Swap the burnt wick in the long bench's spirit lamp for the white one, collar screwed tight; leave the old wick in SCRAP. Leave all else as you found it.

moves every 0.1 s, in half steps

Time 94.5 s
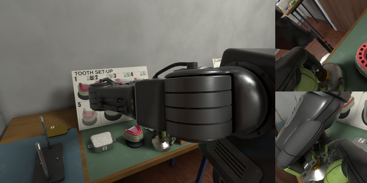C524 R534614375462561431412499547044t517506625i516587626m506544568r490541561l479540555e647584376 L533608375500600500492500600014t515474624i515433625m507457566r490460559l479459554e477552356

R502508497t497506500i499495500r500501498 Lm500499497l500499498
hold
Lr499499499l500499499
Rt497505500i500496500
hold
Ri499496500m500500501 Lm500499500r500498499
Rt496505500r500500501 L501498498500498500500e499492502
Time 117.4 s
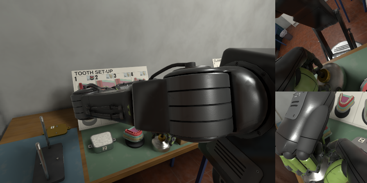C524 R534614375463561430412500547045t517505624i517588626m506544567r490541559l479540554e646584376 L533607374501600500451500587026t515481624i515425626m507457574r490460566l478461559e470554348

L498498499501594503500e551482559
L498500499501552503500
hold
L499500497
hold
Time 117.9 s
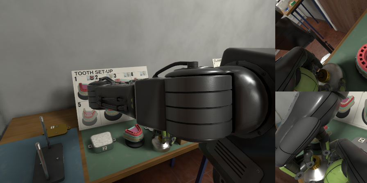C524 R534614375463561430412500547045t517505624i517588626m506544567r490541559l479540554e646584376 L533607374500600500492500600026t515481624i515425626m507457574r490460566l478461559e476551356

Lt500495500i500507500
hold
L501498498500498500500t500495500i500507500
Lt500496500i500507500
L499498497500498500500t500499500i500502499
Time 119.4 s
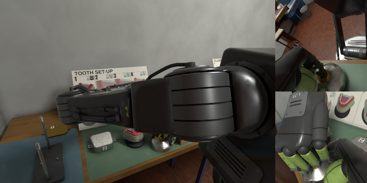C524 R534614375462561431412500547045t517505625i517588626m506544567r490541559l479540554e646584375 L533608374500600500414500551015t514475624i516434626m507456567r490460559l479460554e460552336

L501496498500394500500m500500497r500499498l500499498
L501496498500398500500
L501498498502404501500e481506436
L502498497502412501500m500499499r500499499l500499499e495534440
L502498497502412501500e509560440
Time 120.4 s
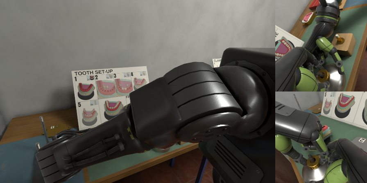C524 R534614375463561430412500547045t517505624i517588626m506544567r490541559l479540554e646584376 L533608375501600500487500401015t514475624i515434625m507455563r490457556l478458551e464574312

L503494499501404503500
L504494498499448502500
L503496499499484502500
L503496499
hold
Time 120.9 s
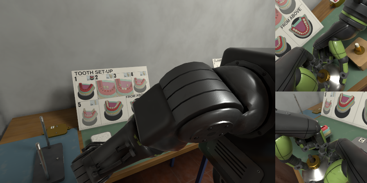C524 R534614375463561430412500547045t517505624i517588626m506544567r490541559l479540554e646584376 L533608375500600500531500405015t514475624i515434625m507455563r489457556l478458551e477586317

Lt502489498i502511498
Lt500498500i500502500
L503496499500506500500t500502500i500498500
L501496498500518500500t500504500i500497500
L501498498500536500500t501507499i501492499m500500502r500501501l500501501
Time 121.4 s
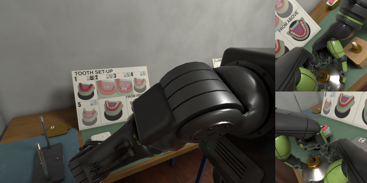C524 R534614375463561430412500547045t517505624i517588626m506544567r490541559l479540554e646584375 L533607375500600500524500403020t514478624i515431626m507455563r489457556l478458551e475585316

L499500497500560500500t501505500m500501506r501503503l500500503
L499500497500582500500t501502500m500502507r500502506l500501504
L500498496500598500500t500499500m499501507l501503504
L500500496498604499500i499500500m499500505r500500503l501502505
L499500497499600497500t500499500r500500502e450416506
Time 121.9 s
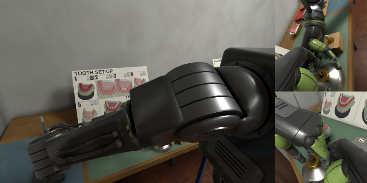C524 R534614375463561430412500547045t517505624i517587626m506544567r490541559l479540554e646584375 L533608374499600499441498419026t515481624i515425625m506457573r490460562l478461557e458567311

L500498500500596496500r500500502e466426524
L500496500499592497500r500500502l501500502e478434543
L500496500501590498500i500501500m500500501r500500502e494452552
L497498501501596498500r500500502
L500500500498604499500
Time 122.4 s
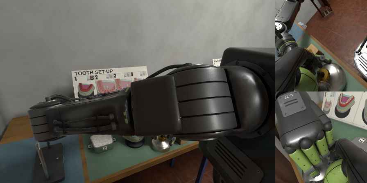C524 R534614375463561430412500547045t517505624i517587626m506544567r490541559l479540554e646584375 L533607375499600501400499495025t515481624i515425625m506457574r490460565l479461560e455553322

L501498498498610499500
L501498498498610499500
L501498498498612499500
L501500498500612500500e559492591
L501500498499610502500
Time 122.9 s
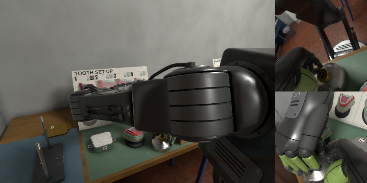C524 R534614375463561430412500547045t517505624i517587626m506544567r490541559l479540554e646584376 L533607374501600501445500584025t515481624i515425625m506457574r490460566l479461560e467554344

L501498498499610502500e562482577
L501498498499586502500
L498498499501540503500e524486527
hold
hold
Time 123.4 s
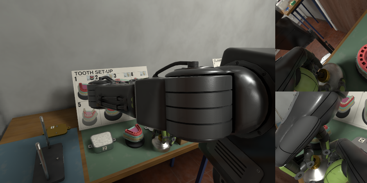C524 R534614375463561430412500547045t517505624i517587626m506544567r490541559l479540554e646584375 L533607374501600500491500600025t515481624i515425625m506457574r490460566l479461560e476551356

L501498498499500502500
hold
hold
Lt500496500i500504500
hold
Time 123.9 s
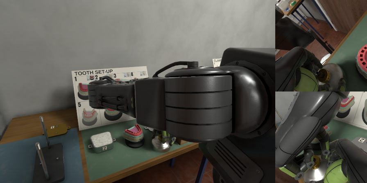C524 R534614375463561430412500547045t517505624i517588626m506544567r490541559l479540554e646584375 L533607374500600499492501600022t515479624i515427625m506457574r490460566l479461560e477551356

L500498496t500496500i500504500
L500498496500498500500t500496500i500504500
L501500498500496500500i500504500
L501500498500494500500t500501500i500504500
L501498498500486500500i500504500
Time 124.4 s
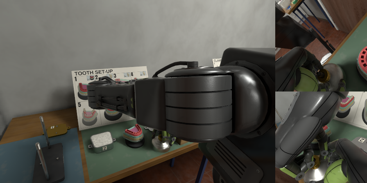C524 R534614375463561430412500547045t517505624i517588626m506544567r490541559l479540554e646584375 L533607374500600500488500599018t515478624i515432625m506457574r490460566l479461560e476551356

L501498498500476500500i500505500
L501498498500450500500t500495499i500504499l500500499
L500498500502424501500t501488498i501509497m500500498r500499498l500500498
L498498499502406501500t502482496i502515495m500500497r500500497l500500497e445500439
L499498497501396498500i502516495m500500497r500500497l501500497
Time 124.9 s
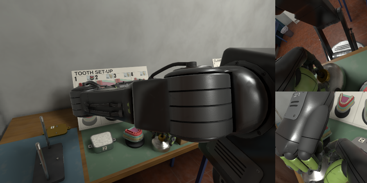C524 R534614375463561430412500547045t517505624i517588626m506544567r490541559l479540554e646584375 L533607374499600500430500572015t514475624i515434625m506457572r490460563l479461557e467552346

L501498498501390498500t502484496m500500497r500500497
L501498498500390500500m500500497r500500497l501499498
L500496500500394500500m500500497r500500497l500500498e455484421
L500496500500400500500i503516495m500500497r500500497l500500498
L501498498503406499500t503485496m500500497r500499497l500500498
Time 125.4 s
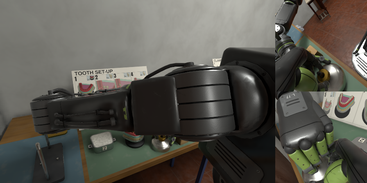C524 R534614375463561430412500547045t517505625i517588626m506544567r490541559l479540554e646584375 L533607374500600499402499481014t514474624i515433625m506457567r490460559l479461554e454550325

L501498498502412501500
L502496497500418500500m500500497r500499498l500499498
L502496497500420500500
L504498498502418501500
L504498498501412503500m500498499r499499499l500499499
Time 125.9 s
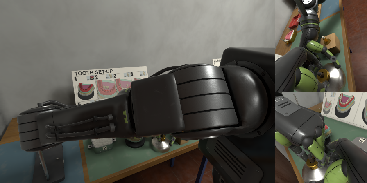C524 R534614375463561430412500547045t517505624i517587626m506544567r490541559l479540554e646584375 L533607374500600499437500422014t514474624i516433625m506457564r490459557l478460552e453553316

L503496499501402503500
L503496502502394501500
L503496502502388501500
L503494499501410503500
L503494499501454503500
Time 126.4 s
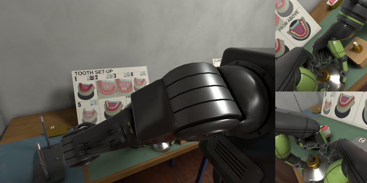C524 R534614375463561430412500547045t517506625i517588626m506544567r490541559l479540554e646584375 L533607375501600500528500404015t515475624i516434625m506455563r490458556l478459551e468575324

L503494499501486503500
L501494498
L501494498
hold
hold
hold
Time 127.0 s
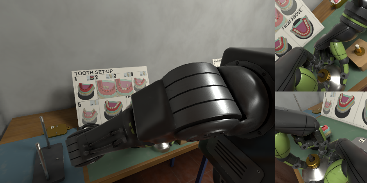C524 R534614375463561430412500547045t517506625i517588626m506544567r490541559l479540554e646584375 L533606375500600500531500405015t515475624i516434625m506455563r490458556l478459551e470576325

R501498498500500500500
hold
hold
hold
R501498498
hold
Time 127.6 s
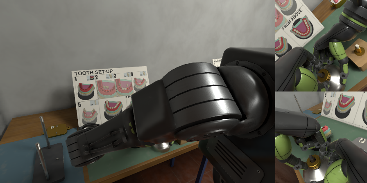C524 R534614375463561430412500547043t514506624i517585626m506544567r490541559l479540554e646584376 L533606375500600500531500405015t515475624i516434625m506455563r490458556l478459551e470576325

hold
Rt499509500i499495500r500501500
Lt503484496i502516496r500499500
Rt500505500i500497500 L501496498
Rt499500500i501500500r500499500 L501494498499500502500
R503494502t500497500i501502500 L501486498495500501500
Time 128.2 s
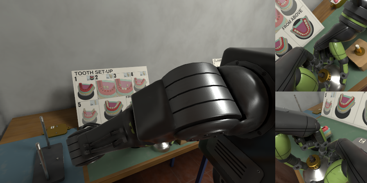C524 R534614375463561430412500547044t515506624i517586626m506544567r490541559l479540554e646584376 L533605375499600499531499405016t516475624i516434625m506455563r490457556l478459551e471576326

R505482503i500502500 L500472500487500502500
R509468505 L502462501482500503500
R509464508i499502500m500500503r500500502l500500502 L503456502481500505500e503458566
R507468508i499502500m500500505r500500504l500499504 L503462502485500505500e488430569
R504482505m500500505r500500504l500499504 L500478500492500502500e487450539
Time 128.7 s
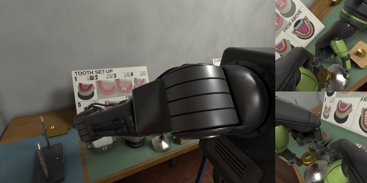C524 R535606377462561430412500547047t515504625i516589626m506544571r490541562l479539557e648581378 L533596375496599486531487406016t516475624i516434625m506455563r490457556l478459551e472568339

Ri499501500m500500504r500500504
Rr500500502l500500502
Rr500500502
hold
Lt500484496
R500500500
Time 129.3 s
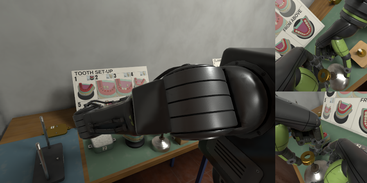C524 R536606377463561430412500547048t515504625i515590626m506544574r490541566l478539559e648581378 L533596375497599485531486406016t516475624i516434625m506455563r490457556l478459551e471566340

hold
hold
R499490506506502497500t501504500i500497500 L496478502500496496500e490478506
R498482515511504493500t501511500i500490500 L489458507499492490500e477456508
R497478517516508488500t500511500i500490500 L478448515496488484500e461440496
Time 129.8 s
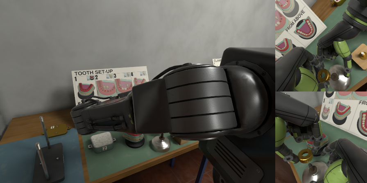C524 R535605379463565433413500549041t515508625i515586626m506544574r490541566l478539559e648579380 L532592376501599484533485407015t515475624i516434625m506455563r490457556l478459551e469561341

R498480512520510486500t500510500i500490500 L468448519495484476500e450432478
R499476502524510486500t500509500i500489500 L460450518496480475500e446436462
R501474489525510484500t500508500i500494500 L457458515496480475500e453456450
R504472477525512484500t500502500i500495500 L451464513499478474500
R506478469521512487500 L446472510503478474500
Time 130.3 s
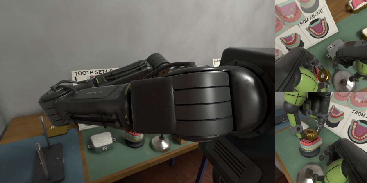C524 R535600379468582453418501557021t515522625i515573626m506544574r490541566l478539559e646574385 L522580381527595483544473415015t515475624i516434625m506455563r490457556l478459551e456547330

R501500470516508493500t500503499i500493498r500500499 L441482506507480479500
R494526474509504496500t500503500i500499500r500499500 L442492501509482484500
R495532481t500502500 L454498499509488489500
R497524489r500500501 L471502498507492492500
R500514493 L488500498
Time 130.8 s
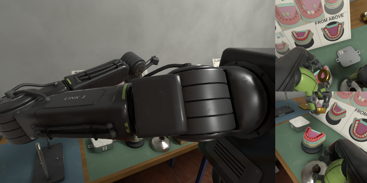C524 R534605374470587461420500561019t515523624i516571626m506543574r490540566l478539559e644578382 L508578382542591494552471419015t515475624i516434625m506455563r490457556l478459551e448542310

R502504497 L498498499502498501500
L503498499
hold
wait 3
L504498498
hold
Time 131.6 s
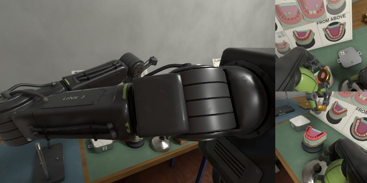C524 R534605374470587460420500561019t515523624i516571626m506543574r490540566l478539559e644578382 L508578382542591496552472420015t515475624i516434625m506455563r490457556l478459551e448542309

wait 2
R502498497t500505500i500493499
R501498494
Rt500505500i500494500
Rt500504500i500496500
Rt500504500i500495500 Lt503484496
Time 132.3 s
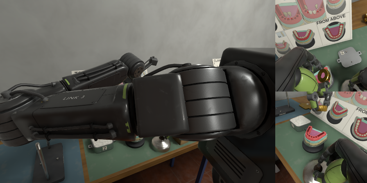C524 R534605373470587460420500561009t515529624i516563626m506544574r490540566l478539559e644579381 L508578382542591495552472420015t515475624i516434625m506455563r490457556l478459551e448542309

Rt499504500i500494500
Rt499505500i500495500
Rt500505500i501495500
Rt500505500i501494500
Rt500501500i500498500
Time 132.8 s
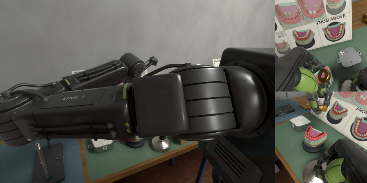C524 R534605373470587460420500561001t515535625i516558626m506544574r490540566l478539559e644578381 L508578382542591495552472420016t516475624i516434625m506455563r490457556l478459551e448542309

Rt501504498i501494497m500500499r500500499
Rt501508497i501491496m500500497r500500497l501500497
Rt501509497
Rm500500497r500500497
R503496499m500500497r500500497l501500498
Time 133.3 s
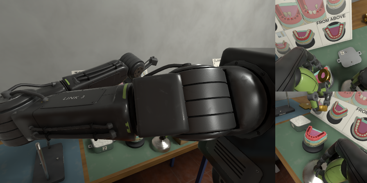C524 R534605373470587460420500561000t515535624i516556625m506544571r490540564l479539557e644579381 L508578382542591495552472420016t516475624i516434625m506455563r490457556l478459551e448542309

R501482498m500500497r500500497l500500498
R501466498
R502458497m500500497r500500497l500500498
R504454500
R509440512503502499500e496466528 Lt501484496i502516495
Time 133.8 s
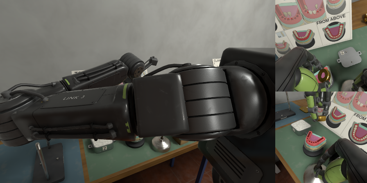C524 R534597373470587461420500561000t515535624i516556625m506544567r490540559l479539554e642576384 L508578382542591495552472420016t516475624i516434625m506455563r490457556l478459551e448542309

R515432527505504499500m500500497r500501498l500501499
R528448555510506494500
R539476577514508492500
R544494588518510489500m500501499r499501499l500501499
R546500589519510490500
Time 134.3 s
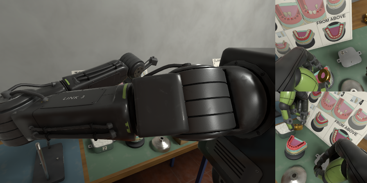C524 R540587388472591470424498565000t515535624i516556625m506544564r490541557l478540552e647566390 L508578382542591495552472420016t516475624i515434625m506455563r490457556l478459551e448542309

R547502591519508490500
R546502589520508489500r500502499
R546502589519508488500
R547502587519508488500
R547500587520508486500
